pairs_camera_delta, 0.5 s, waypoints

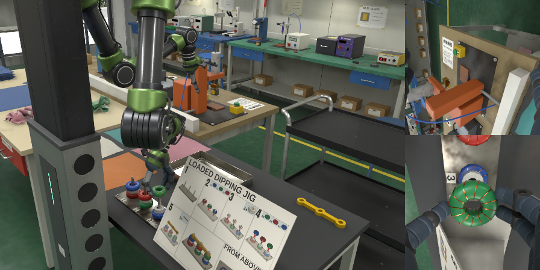R -152 184 1279, -2 91 40, 66 -29 69, 47, tips 0 -32 145, 12 32 146, -12 32 147. L 15 -269 1728, 53 41 74, -50 86 -12, 126, tips 0 75 145, 12 -74 147, -12 -74 147. Base. Camera 814, 2 -91 -41

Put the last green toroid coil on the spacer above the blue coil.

R: position x=-1 y=+13 z=+7 rotation rx=-0.1 ry=-0.1 rz=+0.2 grip=-15 thumb thumb_x=+0 thumb_y=+13 thumb_z=-3 index index_x=+0 index_y=-10 index_z=-2 middle middle_x=+0 middle_y=-12 middle_z=-2 | L: position x=+0 y=+0 z=+0 rotation rx=+0.0 ry=+0.0 rz=-0.1 | base forward=+0 left=+0 turn_left=+0.0
